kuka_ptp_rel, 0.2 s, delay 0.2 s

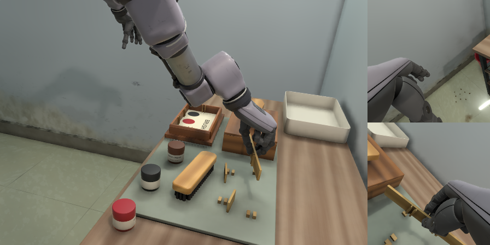R joints -36 34 80 -16 -40 103, 180 -597 104, 1 0 -100, 36 -93 1, 0, tips 15 41 124, 21 55 125, 5 54 125, -12 42 55, -28 39 51. L joints 29 -17 56 158 50 -168, 622 -12 218, 0 0 -100, -100 0 0, 96, tips 15 12 123, 26 -105 124, 5 -106 125, -16 -106 122, -40 -102 103. Torso joints 739. Base. Camera -520 -649 479, 86 29 -42, 35 -93 7

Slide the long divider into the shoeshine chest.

R: PTP_REL {A1 5.41, A2 -5.04, A3 1.18, A4 -2.19, A5 -5.94, A6 -3.46}
